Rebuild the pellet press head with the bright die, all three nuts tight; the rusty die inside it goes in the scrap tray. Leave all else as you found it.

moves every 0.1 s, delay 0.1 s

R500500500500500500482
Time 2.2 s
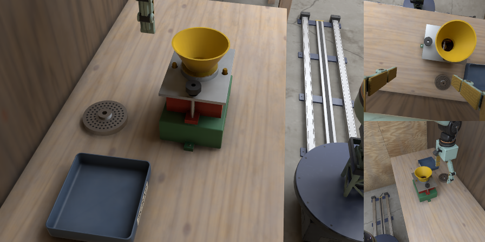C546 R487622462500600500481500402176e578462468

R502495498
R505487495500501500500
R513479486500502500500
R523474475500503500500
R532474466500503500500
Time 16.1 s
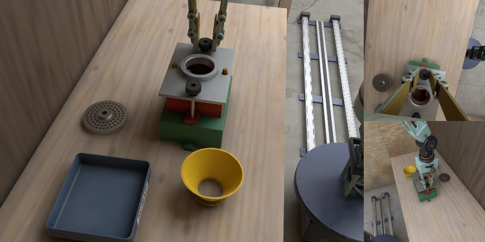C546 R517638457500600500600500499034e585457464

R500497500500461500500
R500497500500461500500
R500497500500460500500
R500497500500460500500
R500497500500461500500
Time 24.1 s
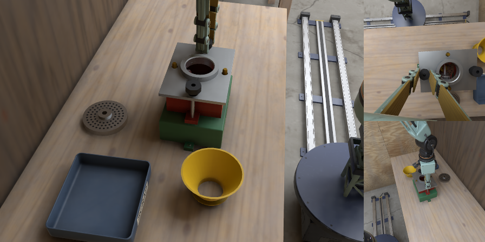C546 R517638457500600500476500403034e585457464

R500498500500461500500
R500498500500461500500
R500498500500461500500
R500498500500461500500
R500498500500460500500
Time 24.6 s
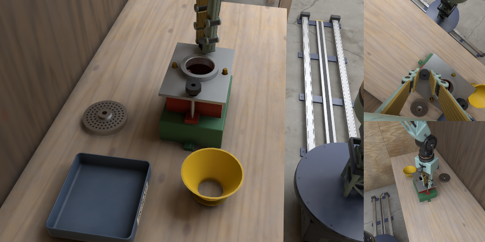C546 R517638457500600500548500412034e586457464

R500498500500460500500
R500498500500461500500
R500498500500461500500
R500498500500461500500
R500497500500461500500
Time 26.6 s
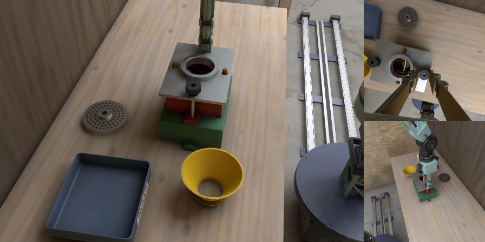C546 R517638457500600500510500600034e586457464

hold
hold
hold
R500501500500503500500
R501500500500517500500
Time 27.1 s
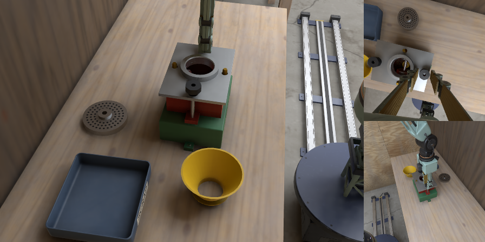C546 R517637457500600500511500599044e586456464

R500500500500532500500
R500500500500538500500
R500501500500539500500
R500500500500539500500
R500500500500539500500
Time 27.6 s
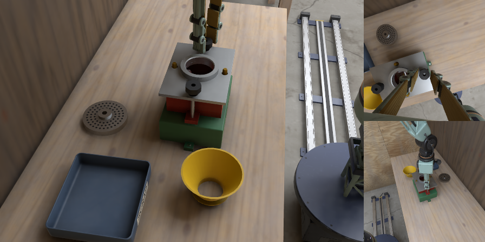C546 R517637457500600500572500570044e586456464

R500500500500539500500
R500500500500539500500
R500500500500540500500
R500500500500539500500
R500501500500539500500
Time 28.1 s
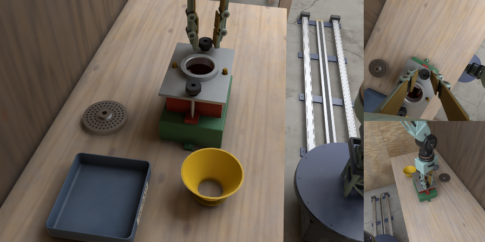C546 R517637457500600500600500502044e586456464

R500501500500539499500
R500500500500539499500
R500500500500539500500
R501500500500539500500
R500500500500540500500
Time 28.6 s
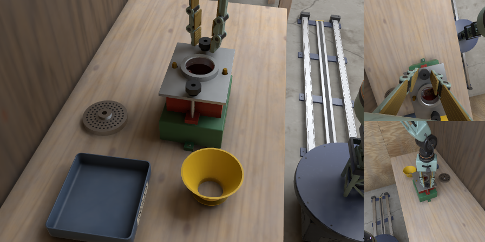C546 R517637457500600500574500433044e586457464

R500500500500540500500
R500500500500539500500
R500500500500539500500
R500500500500539500500
R500500500500539500500
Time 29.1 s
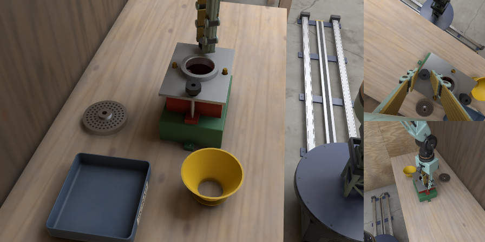C546 R517637457500600500508500400044e586457464

R500500500500539500500
R500500500500539500500
R500500500500539500500
R500500500500539500500
R500501500500539500500
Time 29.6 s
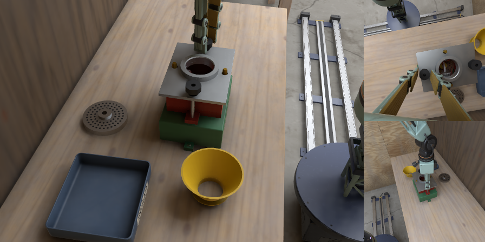C546 R517637457500600500438500422044e586457464

R500500500500539500500
R500500500500539500500
R500500500500539500500
R500501500500540500500
R500501500500539500500
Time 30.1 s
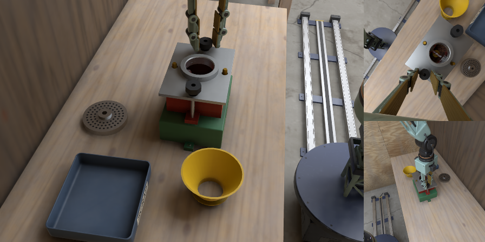C546 R517637457500600500401500486044e586457464

R500500500500539500500
R500500500500539500500
R500500500500539500500
R500500500500539500500
R500500500500539500500
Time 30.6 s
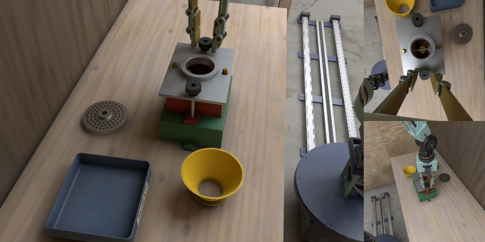C546 R517637457500600500418500558044e586457464

R500500500500539500500
R500500500500539500500
R500500500500537500460
R500500500500522500460
R500500500500507500460
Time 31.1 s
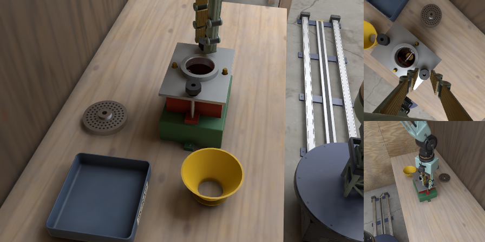C546 R517637457500600500469500595037e586457464

R500500500500501500464
hold
hold
R500500500500497500500
R500500500500483500500
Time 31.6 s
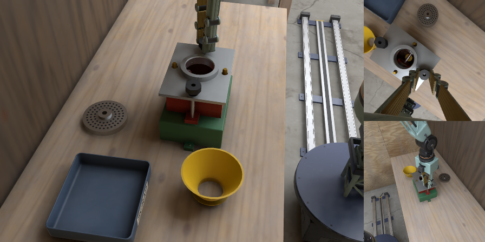C546 R517637457500600500469500595033e586457464

R500500500500468500500
R500500500500462500500
R500500500500461500500
R500500500500460500500
R500499500500460500500
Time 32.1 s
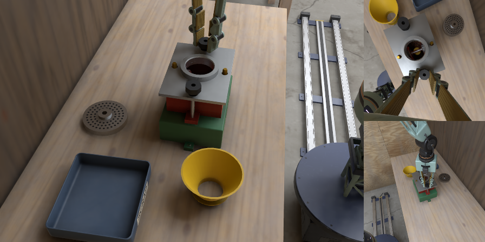C546 R517637457500600500415500553033e586457464

R500499499500461500500
R500499499500461500500
R500499500500461500500
R500499500500461500500
R500499499500460500500
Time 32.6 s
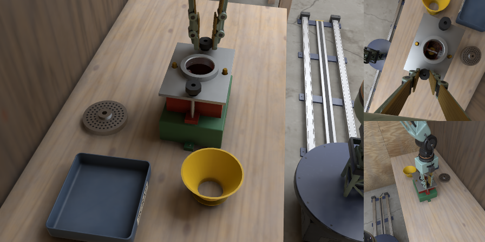C546 R517637457500600500402500482033e586457464

R500499499500460500500
R500499499500461500500
R500499500500461500500
R501499500500461500500
R501499500500461500500
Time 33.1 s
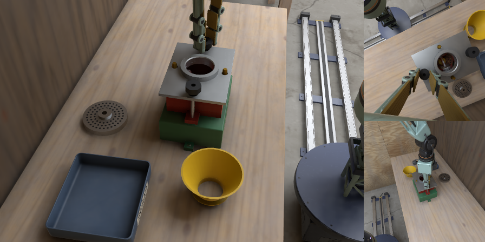C546 R517637457500600500441500419033e586457464

R501499499500461499500
R501498500500461499500
R501498500500460500500
R501498500500460500500
R501498500500461500500
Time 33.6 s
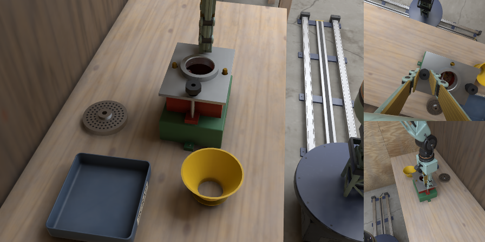C546 R517637457500600500513500401033e586457464

R501498500500461500500
R501498500500461500500
R501498500500461500500
R501498500500460500500
R501498500500460500500
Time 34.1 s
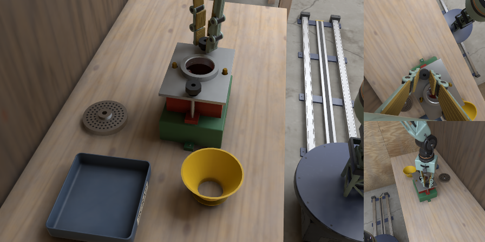C546 R517637457500600500577500437033e586457464

R501498500500461500500
R501498500500461500500
R500498500501461500500
R500498500500461500500
R500498500500461500500
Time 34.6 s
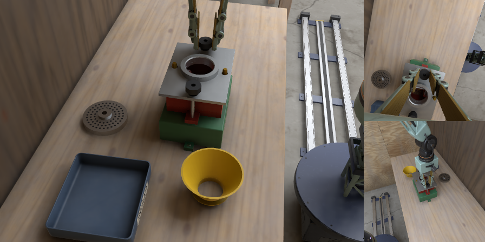C546 R517637457500600500600500507033e586457464

R500497500500461500500
R500497500500461500500
R500497500500461500500
R500497500501461500500
R500497500500460500500
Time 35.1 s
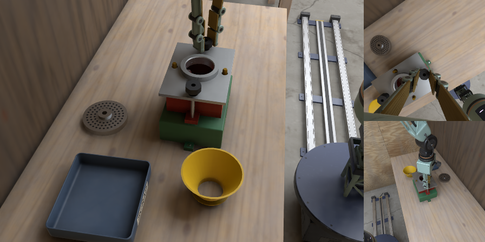C546 R517637457500600500568500573033e586457464

R500497500500460500500
R500497500500461500500
R500497500500464500500
R500497500500477500500
hold
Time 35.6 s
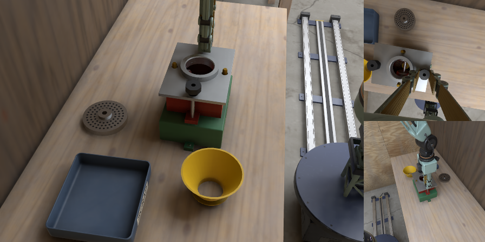C546 R517637457500600500510500599033e586457464

hold
hold
R500497500500500500511
hold
hold
hold
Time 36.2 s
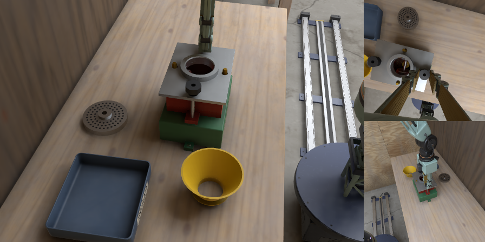C546 R517636457500600500509500600045e586456464

R500501500500509500500
R500501500500525500500
R500500500500536500500
R500500500500539500500
R500500500500540500500
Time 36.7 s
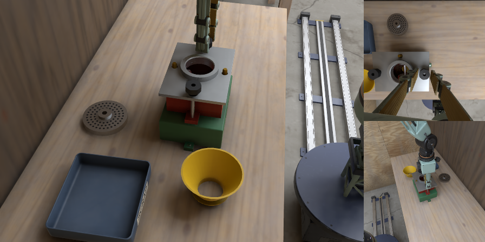C546 R517636457500600500547500588045e586456464

R500501500500540500500
R500501500500539500500
R500500500500539500500
R500500500500539500500
R500500500500539500500
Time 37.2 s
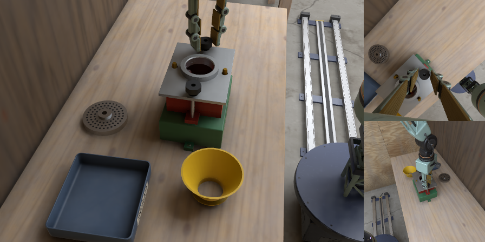C546 R517637457500600500595500531045e586456464

R500500500500539500500
R500500500500539500500
R500500500500539500500
R500500500500539500500
R500500500500539500500
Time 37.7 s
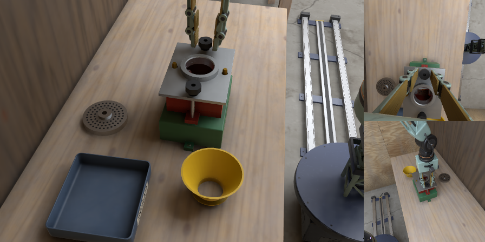C546 R517637457500600500591500458045e586456464

R500500500500540499500
R500500500500539499500
R500500500500539500500
R500500500500539500500
R500500500500540500500
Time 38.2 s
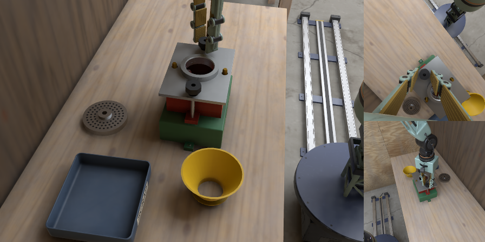C546 R517637457500600500537500407045e586456464

R500501500500539500500
R501501500500539500500
R500500500500539500500
R500500500500539500500
R500500500500540500500
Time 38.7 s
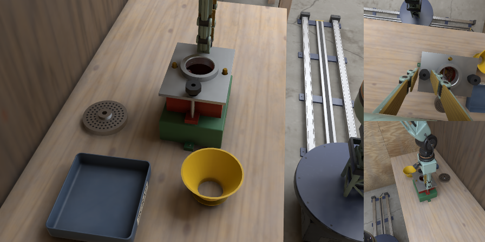C546 R517637457500600500464500407045e586456464

R500500500500539500500
R500500500500539500500
R500500500500539500500
R500500500500539500500
R500500500500539500500
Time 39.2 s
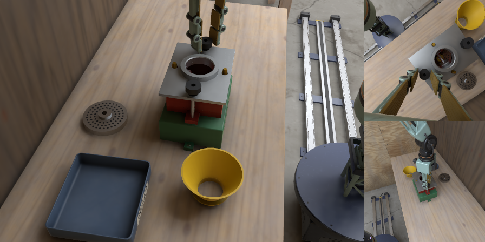C546 R517637457500600500410500457045e586456464

R500500500500540500500
R500501500500539500500
R500500500500539500500
R500500500500539500500
R500500500500539500500
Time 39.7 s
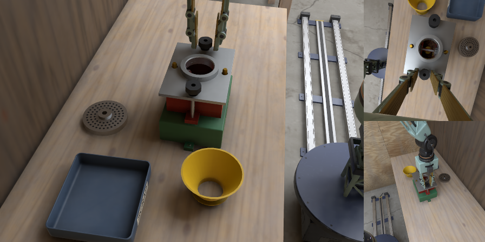C546 R517637457500600500405500531045e586457464

R500501500500539500500
R500500500500539500500
R500500500500540500500
R500500500500539500500
R500500500500530500460
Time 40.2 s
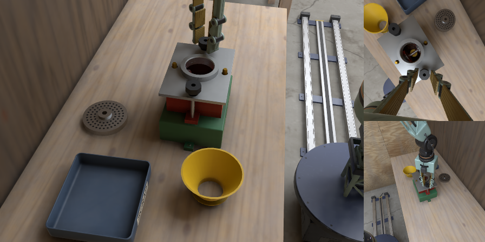C546 R517637457500600500452500588045e586457464

R500500500500514500460
R500500500500503500460
R500500500500500500460
R500500500500499500490
R500500500500499500490
